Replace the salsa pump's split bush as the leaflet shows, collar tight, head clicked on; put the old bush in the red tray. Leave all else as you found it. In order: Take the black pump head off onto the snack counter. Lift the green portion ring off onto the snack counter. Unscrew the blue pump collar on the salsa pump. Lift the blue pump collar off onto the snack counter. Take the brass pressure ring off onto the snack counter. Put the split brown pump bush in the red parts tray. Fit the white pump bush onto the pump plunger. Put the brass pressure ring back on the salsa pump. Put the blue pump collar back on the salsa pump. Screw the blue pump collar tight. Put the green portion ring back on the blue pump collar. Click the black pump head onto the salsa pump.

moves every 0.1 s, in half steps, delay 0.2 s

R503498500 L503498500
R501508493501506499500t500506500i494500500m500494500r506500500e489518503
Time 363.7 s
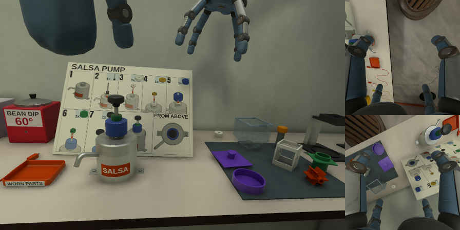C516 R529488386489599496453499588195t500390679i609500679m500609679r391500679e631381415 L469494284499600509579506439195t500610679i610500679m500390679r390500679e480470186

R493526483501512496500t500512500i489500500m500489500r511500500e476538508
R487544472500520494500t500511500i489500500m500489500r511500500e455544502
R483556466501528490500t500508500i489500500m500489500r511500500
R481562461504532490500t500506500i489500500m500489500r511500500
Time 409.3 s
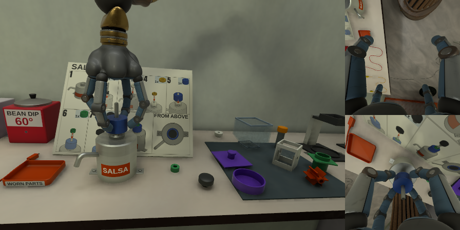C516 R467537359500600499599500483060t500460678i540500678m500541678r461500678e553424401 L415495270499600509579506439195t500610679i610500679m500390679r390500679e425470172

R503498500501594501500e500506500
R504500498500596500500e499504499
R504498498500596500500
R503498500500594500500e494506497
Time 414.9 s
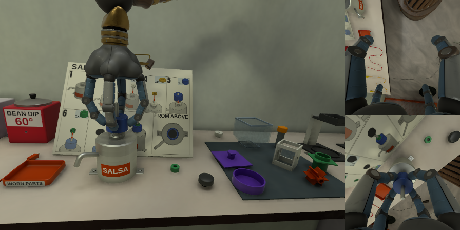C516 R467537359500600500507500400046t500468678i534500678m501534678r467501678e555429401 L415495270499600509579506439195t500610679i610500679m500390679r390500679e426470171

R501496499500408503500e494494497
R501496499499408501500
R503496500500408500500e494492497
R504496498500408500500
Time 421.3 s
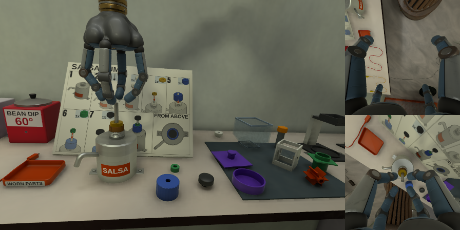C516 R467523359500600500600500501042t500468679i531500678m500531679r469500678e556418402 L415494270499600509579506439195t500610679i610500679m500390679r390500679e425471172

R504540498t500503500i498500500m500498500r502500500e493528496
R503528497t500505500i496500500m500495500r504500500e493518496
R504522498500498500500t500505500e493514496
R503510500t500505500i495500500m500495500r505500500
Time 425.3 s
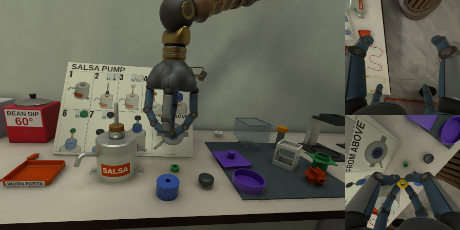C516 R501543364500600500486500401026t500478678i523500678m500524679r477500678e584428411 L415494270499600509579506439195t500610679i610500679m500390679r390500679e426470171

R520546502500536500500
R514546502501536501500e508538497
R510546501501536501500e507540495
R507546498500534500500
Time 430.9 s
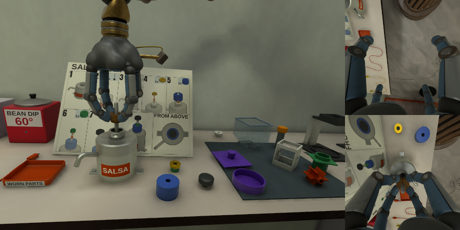C516 R467531359500600500432500427029t500477678i524501678m499526678r475500678e558433402 L415495270499600509579506439195t500610679i610500679m500390679r390500679e426471171

R503444500
R503462500
R503478500
hold
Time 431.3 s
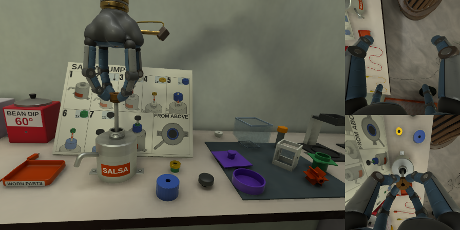C516 R467519359500600500432500427029t500477678i524501678m499526678r475500678e559425403 L415494270499600509579506439195t500610679i610500679m500390679r390500679e426471172

hold
Ri461499472m502457470r541501471
hold
hold
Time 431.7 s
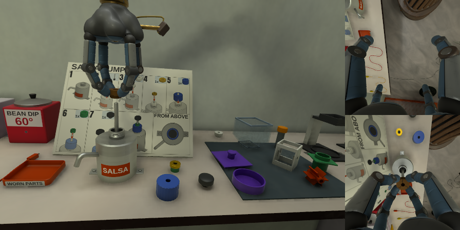C516 R467517359500600500432500427029t500477678i524501678m499526678r475500678e559424404 L415494270499600509579506439195t500610679i610500679m500390679r390500679e426471172

R486502495
R466508490
R441516485e439514469
R423522481e428516460
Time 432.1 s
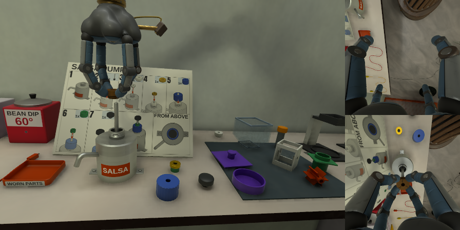C516 R465518359500600500432500427029t500477678i525500678m500526678r476500678e558425403 L415494270499600509579506439195t500610679i610500679m500390679r390500679e426471172

R408524477e415522448
R404526475e412526439
R404536475e413538432
R405540479e421538429
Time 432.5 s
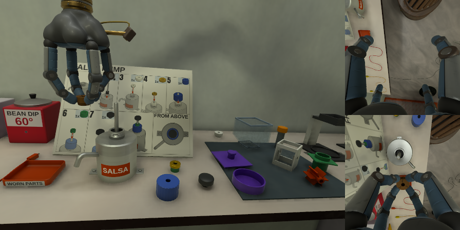C516 R446523355501600499432500427029t500477678i525500678m500526678r476500678e543428395 L415495270499600508579506439195t500610679i610500679m500390679r390500679e426470172

R415558480e425544425
R427574483e437554424
R447586487e450558430
R466592490e467558441
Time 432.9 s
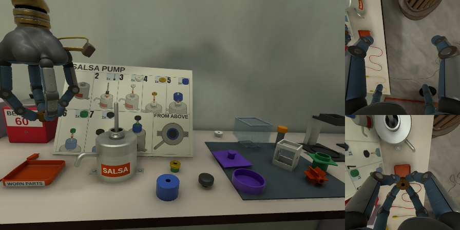C516 R426534350502600499432500427029t500477678i525500678m500526678r476500678e525436379 L415494270499600508579506439195t500610679i610500679m500390679r390500679e425470172

R483584495e478552453
R493572499e490544464
R500550500e493532475
R504534498
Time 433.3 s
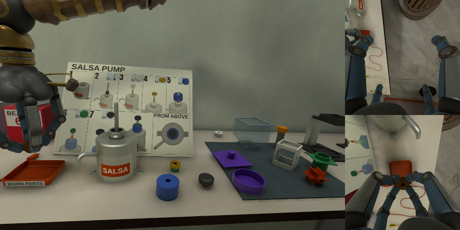C516 R419554349501600499432500427029t500477678i525500678m500526678r476500678e517448366 L415494270499600508579506439195t500610679i610500679m500390679r390500679e425470172

R503516500
hold
hold
R503498500
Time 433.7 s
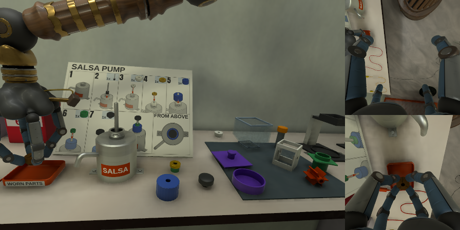C516 R419560349501600500432500426029t500477678i525500678m500526678r476500678e516453363 L415494270499600509579506439195t500610679i610500679m500390679r390500679e425470172

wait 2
R503510506500498500500
R502522513
R501528511
R500526508501498501500
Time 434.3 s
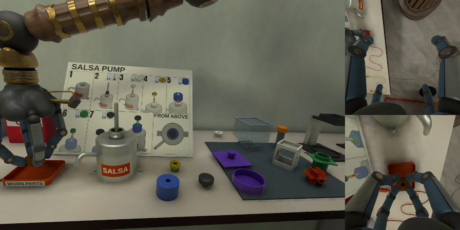C516 R418561349500600500433500426029t500477678i525500678m500526678r476500678e516454363 L415494270499600509579506439195t500610679i610500679m500390679r390500679e425470172

R503524503
R503518500t500522487i468499480m500466479r532501479
R503508500t500508496i488500494m500487494r512500494
Rt500499500i501500500m500501500r499500500
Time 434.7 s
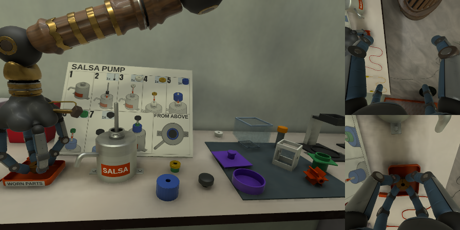C516 R418568351500600500433500425029t500477678i525500678m500526678r476500678e515458360 L415495270499600509579506439195t500610679i610500679m500390679r390500679e425470172

Rt500499500i501500500
R503498500t500499500i501500500m500501500r499500500
Rt500498499i501500499m500501499r499500499
Rt500494499i505500499m500505499r495500499
Rt500492500i507500500m500506500r493500500
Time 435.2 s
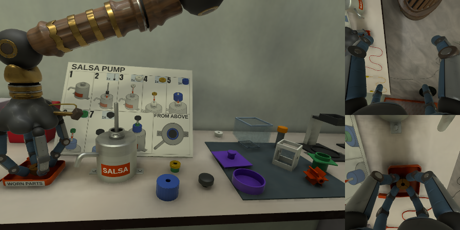C516 R418569352500600500433500425034t500475679i527500678m500529679r473500679e515459359 L415494270499600509579506439195t500610679i610500679m500390679r390500679e425470172

Rt500494501i506500501m500504500r494500501
R504494498i502500501r497500501
R504480498500504500500
R503460500499508501500t500499500i501500500m500501500r499500500e499476513
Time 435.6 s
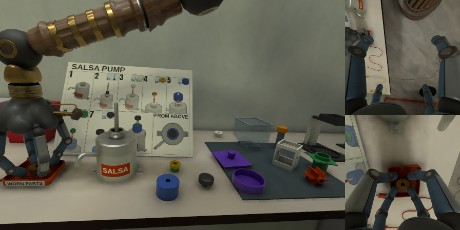C516 R418569351500600500433500425046t500467678i533500678m500534679r468500678e515459359 L415494270499600509579506439195t500610679i610500679m500390679r390500679e425470172

R503434500502512504500e507462531
R504414498503514506500e512450540
R508400500505518510500e521440551
R510392501506520514500e528432555
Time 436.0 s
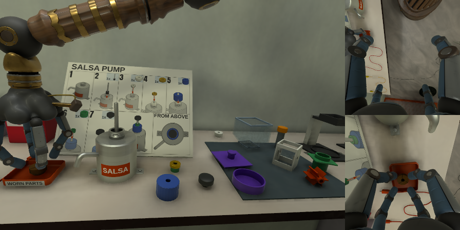C516 R418561351499600501429500429048t500466679i534500678m500534679r466500678e517454364 L415495270499600509579506439195t500610679i610500679m500390679r390500679e425470172

R517390502506520514500e531432552
R526390504506520514500e534436549
R534392510505520515500e542434552
R544398510504518517500e550436553
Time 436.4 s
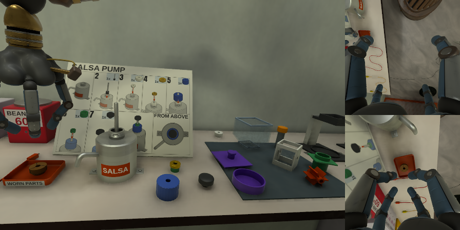C516 R420539352489599507420495440049t500466679i535500678m500534679r466500678e523439377 L415495270499600509579506439195t500610679i610500679m500390679r390500679e425471172

R559408515504518517500e561442555
R573420520502520515500e569452554
R588436525502520515500e584456556
R599456527502518515500e589468553
